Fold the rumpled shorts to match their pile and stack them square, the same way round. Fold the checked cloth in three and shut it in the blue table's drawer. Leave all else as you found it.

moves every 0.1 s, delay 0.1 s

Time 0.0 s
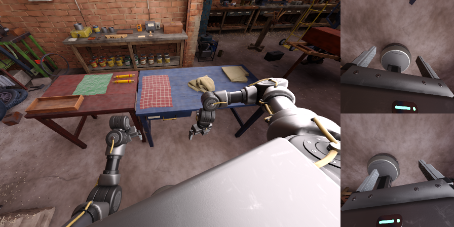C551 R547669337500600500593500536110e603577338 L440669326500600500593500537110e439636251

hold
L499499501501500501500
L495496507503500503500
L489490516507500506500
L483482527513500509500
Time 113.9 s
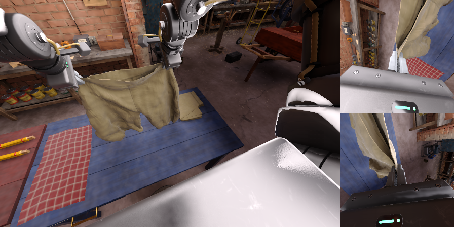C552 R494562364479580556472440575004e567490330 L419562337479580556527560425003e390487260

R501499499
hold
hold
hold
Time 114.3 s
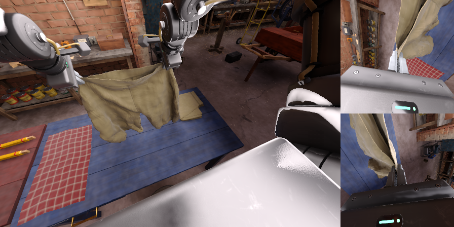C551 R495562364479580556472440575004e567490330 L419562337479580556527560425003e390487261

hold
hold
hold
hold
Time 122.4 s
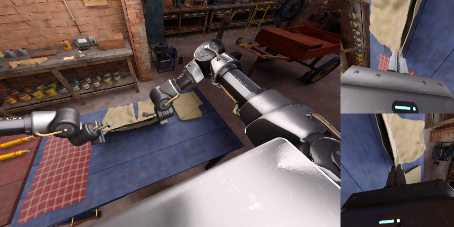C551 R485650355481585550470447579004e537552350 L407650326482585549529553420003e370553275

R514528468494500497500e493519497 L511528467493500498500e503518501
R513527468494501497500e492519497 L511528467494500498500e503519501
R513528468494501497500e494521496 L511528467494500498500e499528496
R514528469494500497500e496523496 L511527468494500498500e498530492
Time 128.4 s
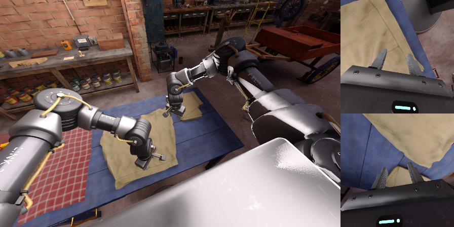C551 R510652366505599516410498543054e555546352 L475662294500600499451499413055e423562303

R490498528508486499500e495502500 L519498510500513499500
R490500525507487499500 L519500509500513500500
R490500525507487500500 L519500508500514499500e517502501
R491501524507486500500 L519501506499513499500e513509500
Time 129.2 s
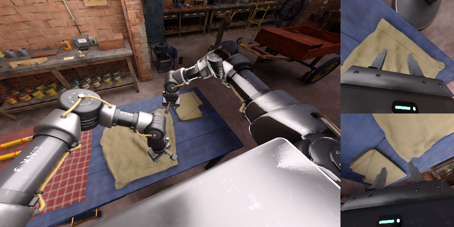C551 R501654389496593537400495501057e551552352 L492664301502600497420499439055e437565304

R490502521507486500500e502509500 L517500504500513500500e514506499
R490502520507486499503e500507500 L517500504500513499500e514506499
R489503519507487499500e501509500 L515500504500513499500e513503499
R489504517507487500500e504511500 L514500502499513499500
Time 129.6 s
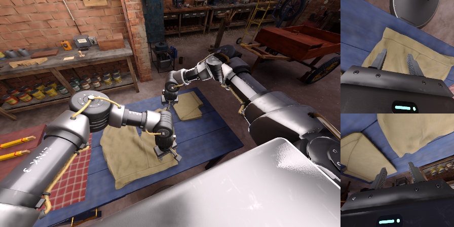C551 R496655397489589544402497481060e551555352 L498664303502600496410500456055e443566303

R490504516507488500500e504509500 L513500501499512500500
R491503514506489500500e500507499 L512499501500511500500e512501499
R493503510504491500500e500507499 L509499501500509499500e507502499
R495503506503494499500e502507499 L505500500500506499500e504503499
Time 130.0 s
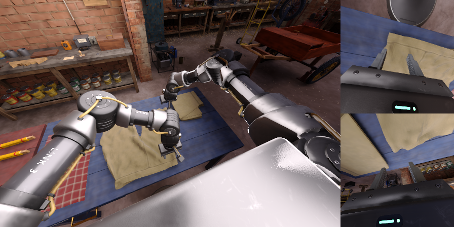C551 R493657402483586549406500467060e551559352 L503664303502600495405500469055e447567303

R497502503502497500500 L502501500
L501500500500501500500
hold
R500499500500500500500
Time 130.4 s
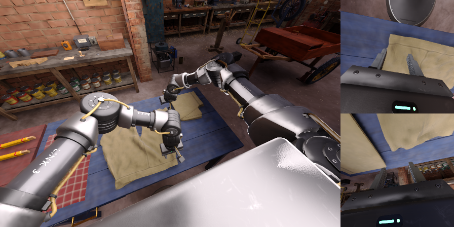C551 R493658403482585549406500465060e552560352 L503664303501600495404500471055e448567303

R500500500
R499505499e500505500 L499505500e500505500
R499513499e500513500 L499514500e500513500
R500520500e500520500 L500521500e500520500
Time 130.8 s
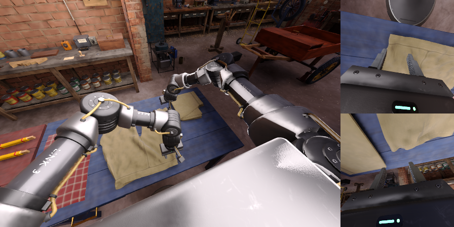C551 R492658403482585549406500465060e552560352 L503665304501600495404500471055e449566303

R500522501e500521500 L500521500e500521500
R500518500e501518500 L500517500e499519500
R500510499e501511500 L500510500e499512500
Le501502501
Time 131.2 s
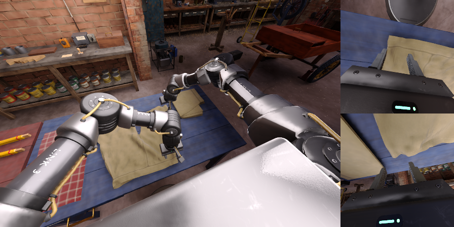C552 R492658402482585549406500465060e552561351 L503664303501600495404500471055e448568302

hold
L500500499
hold
hold
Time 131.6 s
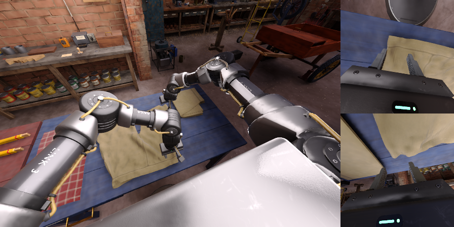C551 R492657403482585549406500465060e552560352 L503663303501600495404500471055e449566303

R499503502 L501501499
R499505503500500500497 L502502498
R500509505 L503504498
R499512508 L504507498501500500500
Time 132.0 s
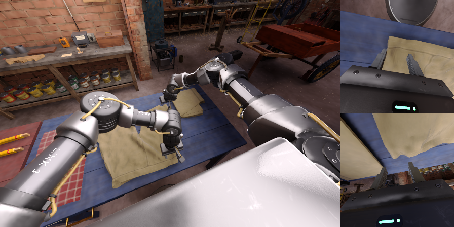C551 R492659404482585549406500465057e551562352 L504664303501600495404500471055e449567303

R499515509 L504509497e503513497
R499517508 L504511497501500500503e502518496
R499518507 L503513497e501520495
R499519505500500500497 L503514498e503519495
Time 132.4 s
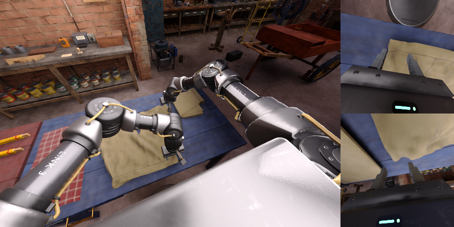C551 R492667408482585549406500465057e548568350 L506670302501600496404500471058e450574301

R499518504 L502514499501500501500e503516495
R500520502e497520495 L501515499e502516494
R500518501e498520495 L500516500e501514495
R501517499 L500517500
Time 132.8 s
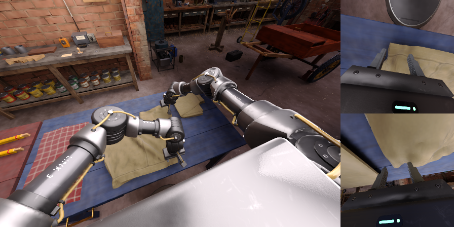C551 R492675409482585549406500465054e545576348 L506676302500600496404499471058e451580299

R500513500 L500515500
R500510500 L500511499
R500506500 L500506500
hold
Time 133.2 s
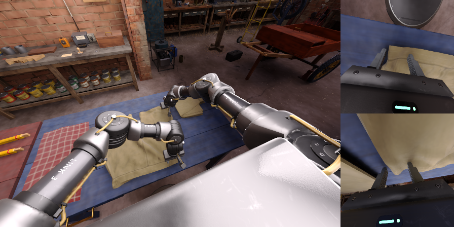C551 R492679409482585549406500465054e544580347 L506680302500600497404499471058e452583298

hold
R500502499 L499502500
R500503500500500500494 L499503500500500499493
hold
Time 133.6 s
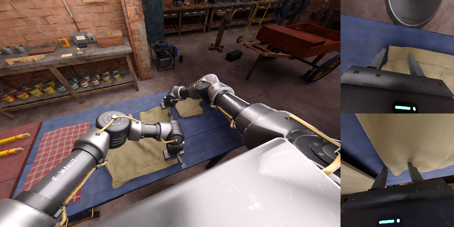C551 R492679409482585549406500465051e544580347 L506680302500600497404499471052e452583298

L500503500
R500502500 L501503500500500499497
hold
hold
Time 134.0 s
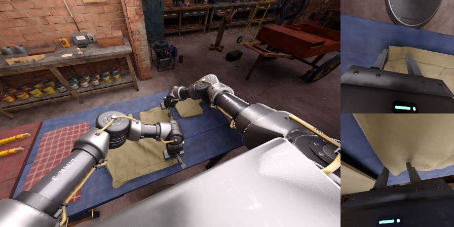C551 R492679409482585549406500465048e544580347 L506680302500600497404499471049e452583298

R500502500500500500493 L501503500500500499494
hold
hold
hold
hold
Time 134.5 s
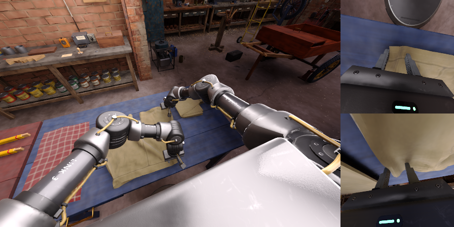C551 R492679409481585550406500465042e544580347 L506680302500600497404499471044e453583298

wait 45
R501502500500500499492 L501503501500500499492
hold
hold
hold
R501502501500500500493 L502503500500499498492
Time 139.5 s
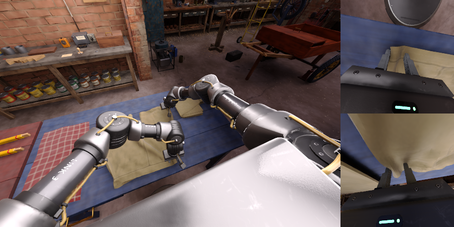C551 R492679409482585550406500465034e544580347 L506680302499600497404498471037e453583298

hold
L501503500500500499500
R501502500
R501502500500500499493 L501503500500500499492
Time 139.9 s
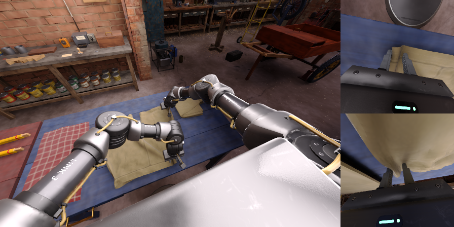C551 R492679409481585550406500465027e544580347 L506680302500600497404499471030e453583298

hold
hold
hold
R501502501499500500493 L501503501500500499492
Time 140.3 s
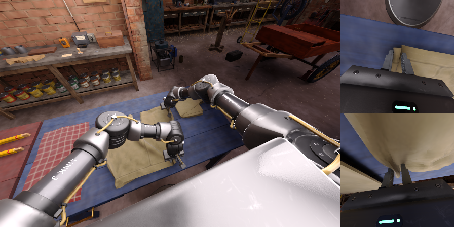C551 R492679409482585550406500465020e544580347 L506680302500600497404499471022e452583298

hold
hold
L501503500
R501502500500500500495 L501503500500500499493
